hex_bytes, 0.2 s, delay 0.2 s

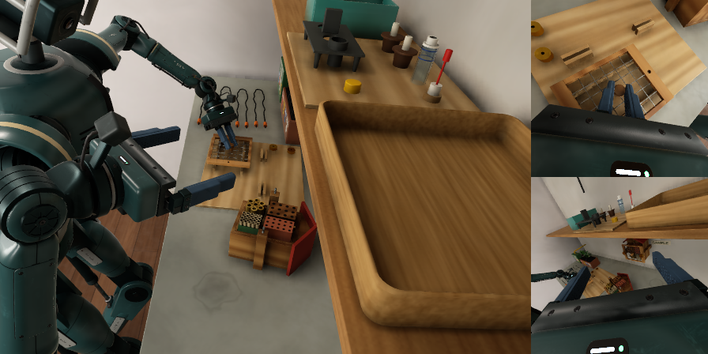R -57 317 457, 71 13 69, 69 7 -72, 110. L -35 762 1191, 49 72 -50, -72 0 -69, 18. Base. Camera 822, 6 60 80, 99 -11 0

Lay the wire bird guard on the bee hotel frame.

800800800800800800000A198E38737E081781EFEE800800800
